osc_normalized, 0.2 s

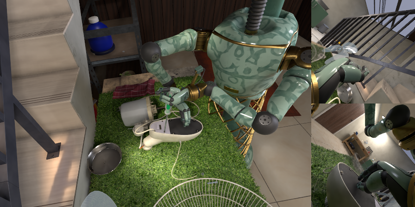R 286 -112 100, 36 35 -86, 37 79 48, 4, tips 13 34 103, 18 50 105, 4 50 105. L 363 -187 304, 30 -95 12, -95 -30 2, 0, tips 30 -57 88, 16 -32 54, 5 -32 51. Camera 730 143 740, -52 -48 -71, -60 79 -10

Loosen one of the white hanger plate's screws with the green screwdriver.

[-0.004, -0.005, 0.001, 0.000, 0.000, -0.001, 0.32, 0.000, -0.007, 0.000, 0.000, 0.000, 0.000, 0.000, 0.000, 0.000, 0.081, 0.044, 0.007, -0.058, 0.068, 0.451, 1.00, 0.000, 0.000, 0.000, 0.000, 0.000, 0.000, 0.000, 0.000, 0.000]
